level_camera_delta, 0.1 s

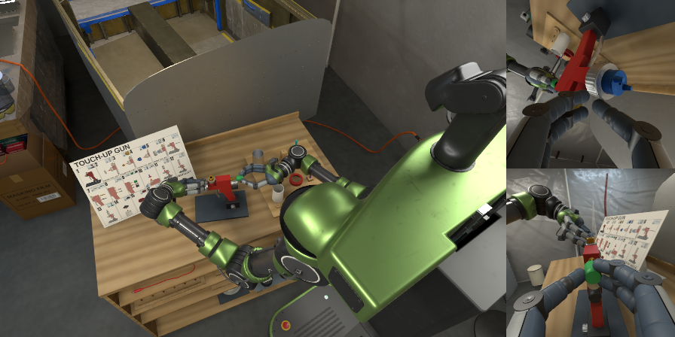R -47 988 720, -99 0 -14, -14 0 99, 9, tips 0 -14 144, 12 11 145, -12 15 146. L -208 976 690, 70 46 55, -71 35 61, 3, tips 0 11 146, 12 -10 146, -12 -9 146. Base. Camera 2066, -1 79 61, 100 1 0

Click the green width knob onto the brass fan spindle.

R495497500501500495491t500515493i500489495m500481492 L500500500500500500501t500500500i500500500m500500500 B500500500
